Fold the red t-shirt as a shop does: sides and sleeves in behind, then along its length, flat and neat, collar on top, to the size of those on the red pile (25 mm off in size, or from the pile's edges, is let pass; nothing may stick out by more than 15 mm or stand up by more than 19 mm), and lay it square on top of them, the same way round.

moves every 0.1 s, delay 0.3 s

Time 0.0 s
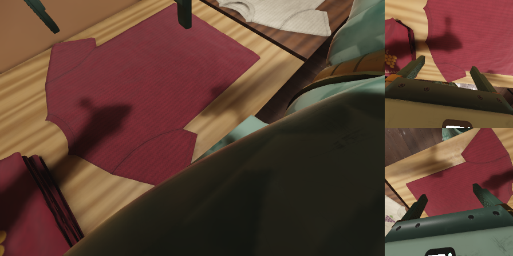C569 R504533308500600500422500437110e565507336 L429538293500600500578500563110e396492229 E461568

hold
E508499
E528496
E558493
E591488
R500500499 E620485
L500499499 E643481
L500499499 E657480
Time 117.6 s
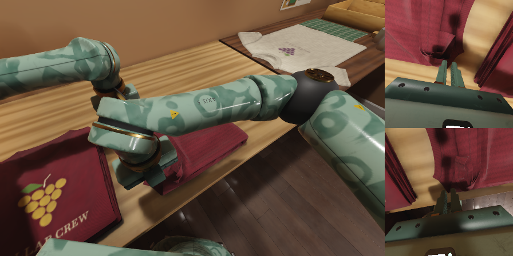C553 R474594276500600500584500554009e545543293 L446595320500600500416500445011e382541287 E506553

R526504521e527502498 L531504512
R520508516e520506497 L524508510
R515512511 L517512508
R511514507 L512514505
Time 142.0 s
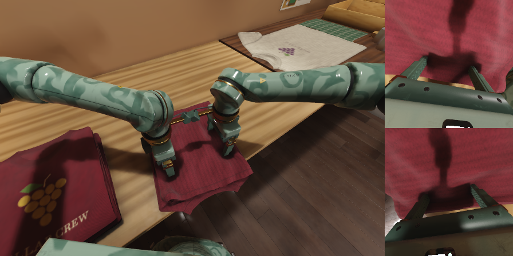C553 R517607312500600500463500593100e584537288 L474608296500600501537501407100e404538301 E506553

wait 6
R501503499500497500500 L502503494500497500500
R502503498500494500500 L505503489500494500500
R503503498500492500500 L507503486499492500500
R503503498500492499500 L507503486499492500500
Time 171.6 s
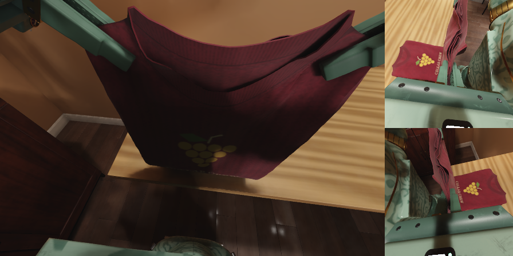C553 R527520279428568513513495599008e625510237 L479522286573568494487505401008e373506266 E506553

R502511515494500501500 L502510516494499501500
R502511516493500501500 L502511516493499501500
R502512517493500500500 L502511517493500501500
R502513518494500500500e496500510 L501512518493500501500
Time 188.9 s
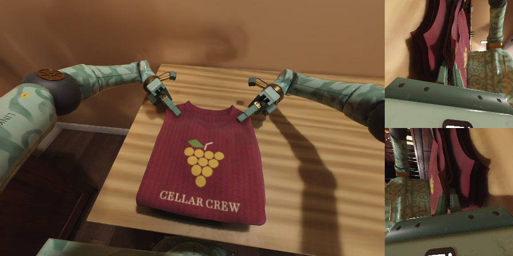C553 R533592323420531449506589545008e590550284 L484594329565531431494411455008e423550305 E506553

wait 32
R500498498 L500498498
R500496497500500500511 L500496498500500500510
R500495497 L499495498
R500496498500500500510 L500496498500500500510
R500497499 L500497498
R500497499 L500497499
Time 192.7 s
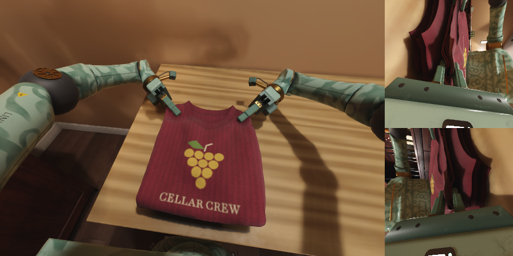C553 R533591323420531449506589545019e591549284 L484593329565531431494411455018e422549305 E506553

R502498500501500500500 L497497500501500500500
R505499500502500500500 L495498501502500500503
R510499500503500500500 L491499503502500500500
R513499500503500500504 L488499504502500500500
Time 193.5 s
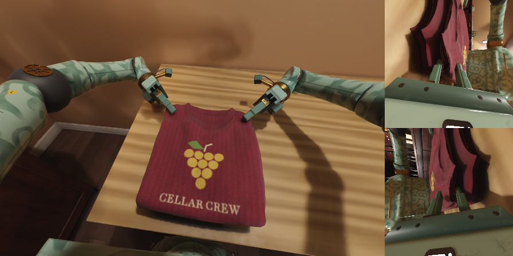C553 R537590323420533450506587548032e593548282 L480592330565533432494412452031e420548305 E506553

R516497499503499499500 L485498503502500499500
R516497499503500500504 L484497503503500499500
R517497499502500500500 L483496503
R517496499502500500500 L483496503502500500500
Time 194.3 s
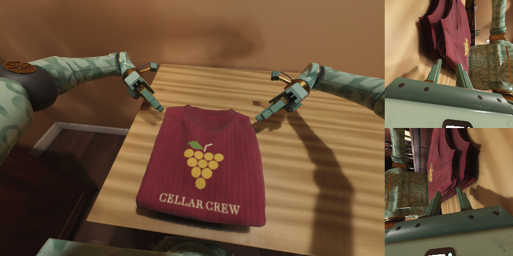C553 R551588323420536453507584553036e598546280 L467590333566537434493416447035e414546303 E506553

hold
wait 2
R499491500505500499497e507488496 L500491500506501499500
R498482500510500498496e514480491 L501483500511501499497
R497478499513500498500e517479488 L502479499513500499500
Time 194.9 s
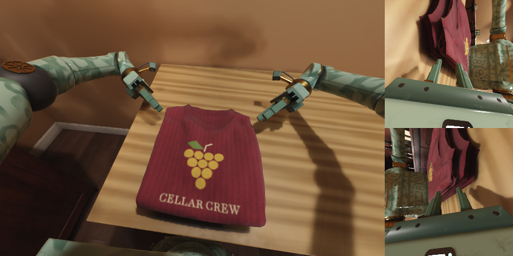C553 R551588323420537452507584554036e598546280 L466590333566537434493416447035e414545303 E506553

R496482498513500499500e516484488 L503482498513499499500
R495487499513500499500 L504487499513499498500
R494491499513500499500 L504492498513500498500e484487494
R492496498515500498500 L506497496514500498500e484488492
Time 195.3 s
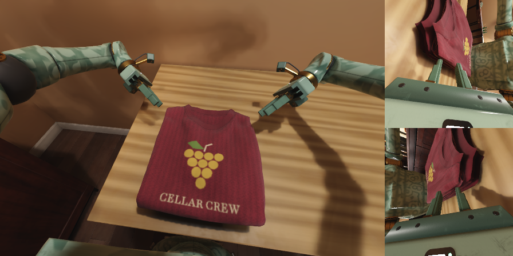C553 R550582323421545458509576565032e603540277 L467585333566545439492424435032e408540302 E506553

R490500497517500498497 L508500494516500498500
R486501495518500498500 L511501492518500498497
R483501493518500498500 L513502490518500498500
R482501492518500498500 L515502488518500497500
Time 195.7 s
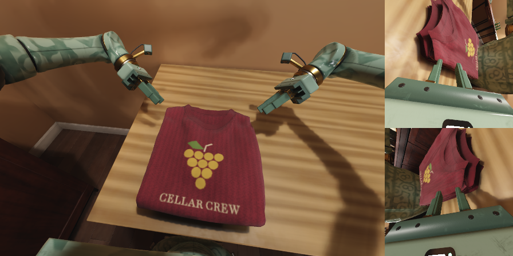C553 R547580322422555468510561579032e609536272 L469582332567554450490439421032e400534299 E506553

R483501492517500498500 L515501488518500497500
R484501493517500498500 L514501489518500498500
R486501494518500498500 L512502491517500498500
R488503495517500499500 L510503492516500498500
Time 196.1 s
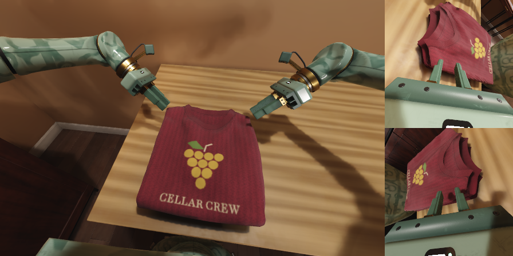C553 R540581320425564483512538592029e614534266 L475583328569563465488462408029e393532294 E506553

R490505495515500499500 L507506493515500498500
R493508496513500499500 L505509495514500498500
R494510497512500499500e505500493 L504510497512500498500
R497510499508500499500 L502510498508500499500
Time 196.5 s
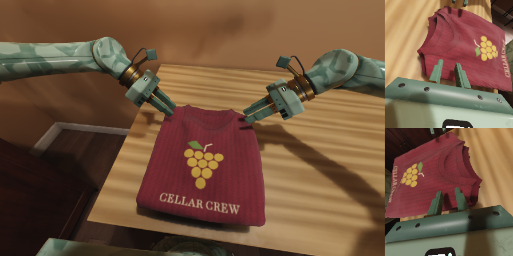C553 R535582318426568500513514598029e618534261 L480584324571568481487485402029e387531291 E506553

R499509499 L500509499
R500509499 L500509499
R500509499 L500509500
R500509499 L500509499
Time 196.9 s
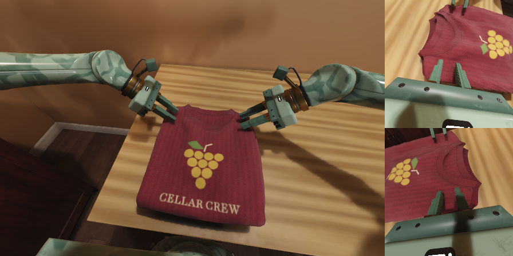C553 R533586317428568510513500599029e620535258 L482588323572568491487500401029e385532289 E506553

R500509499 L500508500
R500506500 L500506500
hold
hold
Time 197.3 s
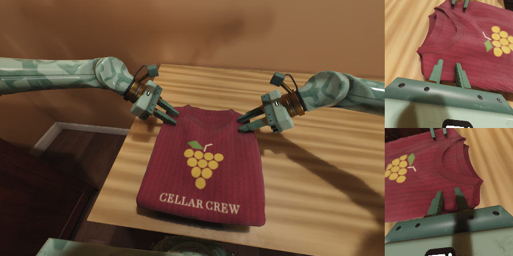C553 R533590317428568509513500599029e620536259 L481592323572568491487500401029e385534289 E506553

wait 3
R500501500 L500501500
R500502500 L500502500
R500502501 L500502501
R501501502
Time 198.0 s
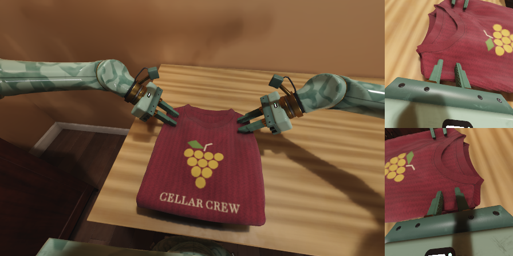C553 R533591317428568509513500599029e620537259 L481593323572568491487500401029e385535289 E506553

R501500502 L500500502
R500500503 L501500502
R500500504 L501500503
R500500504 L500500503
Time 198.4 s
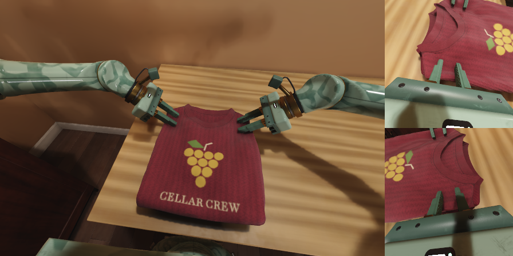C553 R533592318428568509513500599029e619538259 L481594324572568491487500401029e385535289 E506553

R501499504 L500499503
R501499505 L500499503
hold
hold
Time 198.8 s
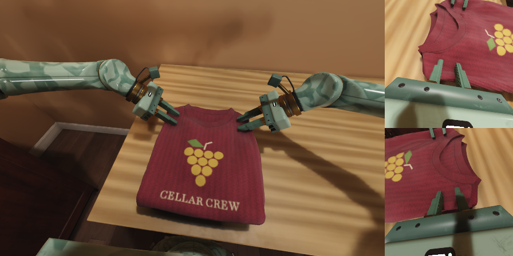C553 R533592319428568509513500599029e619538260 L482594325572568491487500401029e386535290 E506553

hold
hold
R500500500
hold
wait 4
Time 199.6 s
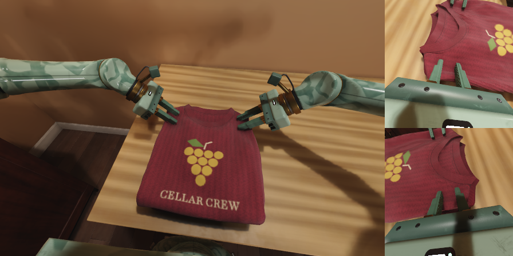C553 R533592320428568509513500599029e618538261 L482594326572568491487500401029e386535290 E506553

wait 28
R500500502 L501501501
R500501503
R500501504 L500501502
R501501503 L500501502
R501500503
hold
R500496501 L500496500
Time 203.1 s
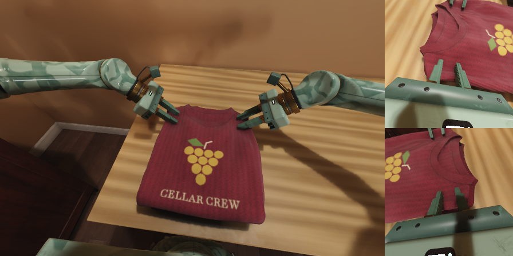C553 R533592321427568509513500599029e618538261 L482594326572568491487500401029e387536291 E506553

R500491500 L500491500
R500484500 L500484500
R500482500 L500481500
R500487499 L500486499
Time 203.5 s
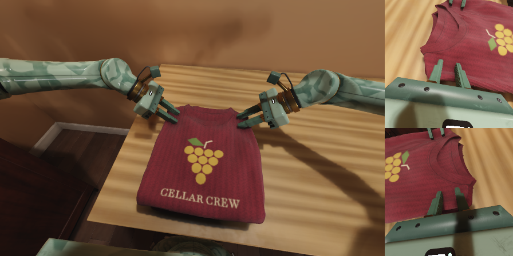C553 R533592322427568509513500599029e618538262 L482594327572568491487500401029e387536291 E506553

hold
hold
hold
R498490491500500503504 L488495495500500499506
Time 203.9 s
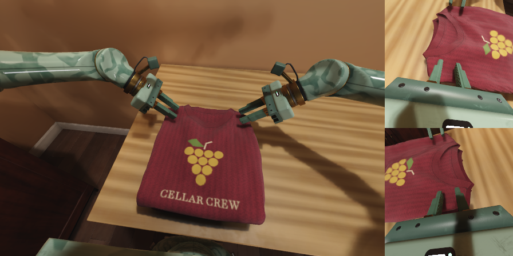C553 R534586322428568509513500599029e618536261 L482588327572569491487500401029e386533290 E506553

R496481481501500507507 L477490490500500500511
R494478475502500508500 L472489485
R494482473501500508504 L474491483500500500505
R494486473501500509500 L478494482e480496478
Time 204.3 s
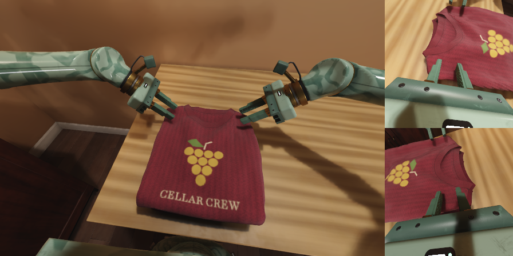C554 R533583320426566509513500599036e619535260 L479587326573568491487500401040e385533288 E506553

R492490471501500509500 L481497480500500500504
R490493466501500509500e511506477 L484499475
R488496461501500510500e510506476 L484502471500500500503
R485498457501499511500e510508475 L485504466
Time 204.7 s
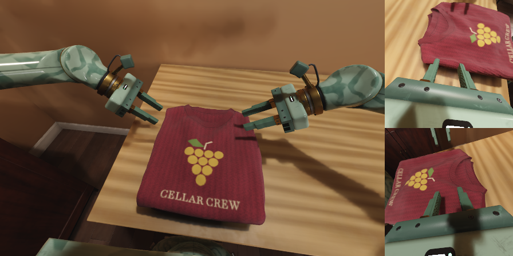C553 R531577309418557511513500599040e624537251 L469583319573568491488500401049e375531279 E506553

R482500453501499511503 L486505463499501500504
R482500454501500510500 L487506463
R483501458501500510500 L489508466500501500504
R486502468501500511500 L491508472500500500500
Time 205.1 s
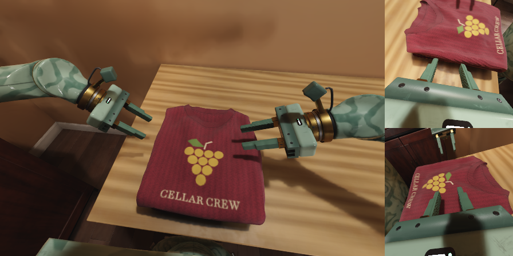C553 R525576293411544512513500599041e629539241 L462585306573568492488501401056e367532269 E506553

R490504478501499510500 L494506479
R494506489500499506500 L496505486
R497509495500500502500 L498505491
R498512498 L499504494
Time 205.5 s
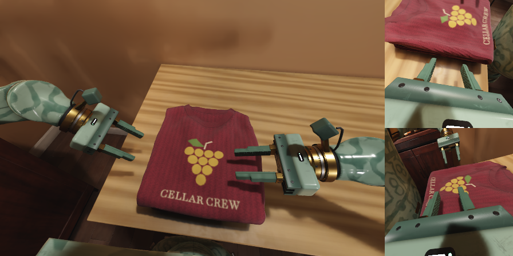C553 R519577277406530513513500599043e631544233 L458588293573568491488500401060e361536257 E506553

R499516498 L500504496
R500519499 L500503497
R500519500 L500503498
R500512499
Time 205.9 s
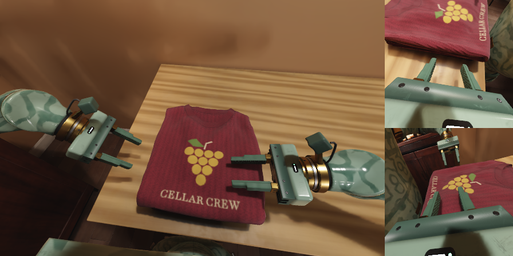C553 R517581275404527513513500599043e630548232 L457590290573568491488500401060e360537253 E506553

hold
hold
hold
hold
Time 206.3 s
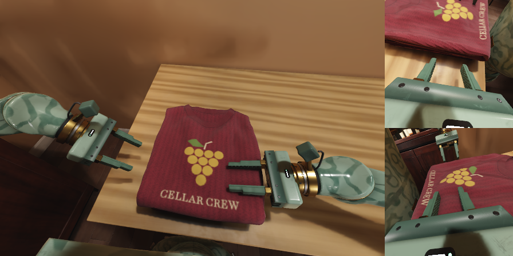C553 R517587275404527512513500599043e630552233 L457591289573568491488500401060e360538253 E506553

R500501500
R499504500
R499505500
R499505500
R500505500
R500505500
